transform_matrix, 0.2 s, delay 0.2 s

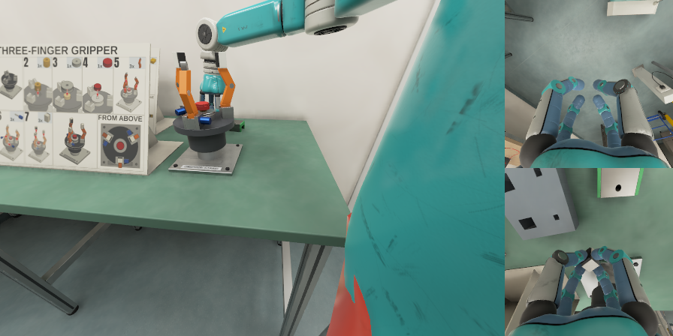R 564 -445 71, 5 9 -99, -89 46 -1, 14, tips 0 -12 123, 14 0 123, 0 15 123, -13 0 123. L 449 395 240, -1 4 -100, -73 -68 -2, 23, tips 0 18 123, 18 0 123, 0 -18 123, -18 0 123. Base. Head -53 33. Camera 130 -71 238, 50 -67 -55, -80 -60 0
right matrix: -0.460 -0.886 0.054 0.564 -0.881 0.464 0.090 -0.445 -0.105 -0.006 -0.994 0.071; gripper: 0.014; thumb: 0.000 -0.012 0.123; index: 0.014 0.000 0.123; middle: 0.000 0.015 0.123; ring: -0.013 0.000 0.123
left matrix: 0.684 -0.729 -0.007 0.449 -0.728 -0.684 0.042 0.395 -0.036 -0.024 -0.999 0.240; gripper: 0.023; thumb: 0.000 0.018 0.123; index: 0.018 0.000 0.123; middle: 0.000 -0.018 0.123; ring: -0.018 0.000 0.123
base: 0.000 0.000 0.000
head: -0.928 0.576

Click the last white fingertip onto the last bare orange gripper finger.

right matrix: -0.575 -0.814 0.077 0.557 -0.782 0.575 0.241 -0.435 -0.241 0.078 -0.967 0.153; gripper: 0.000; thumb: 0.000 0.005 0.113; index: -0.009 0.000 0.108; middle: 0.000 -0.009 0.108; ring: 0.010 0.000 0.108
left matrix: 0.684 -0.729 -0.008 0.449 -0.728 -0.684 0.042 0.395 -0.036 -0.023 -0.999 0.240; index: 0.019 0.000 0.123
head: -0.927 0.576
